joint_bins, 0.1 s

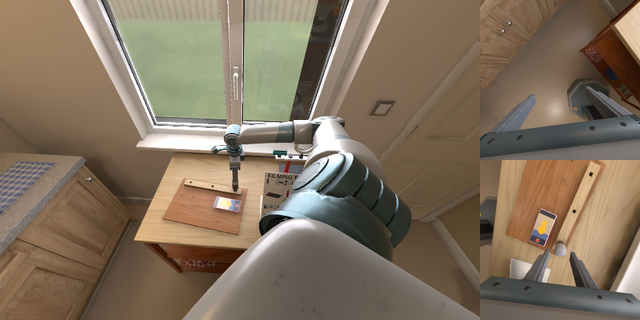R joints 25 67 -44 106 64 -80 -11, 471 -479 970, 0 0 -100, 67 -74 0, 51. L joints 40 58 -52 124 66 -97 55, 463 332 1058, 0 0 -100, 0 -100 0, 128. Torso joints 947. Base. Head -51 47. Camera 105 -63 1673, 43 -53 -73, -78 -63 0

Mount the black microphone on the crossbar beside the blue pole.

127 127 127 126 127 129 127 102 128 128 128 128 128 128 128 255 128 128 128 128 128 128
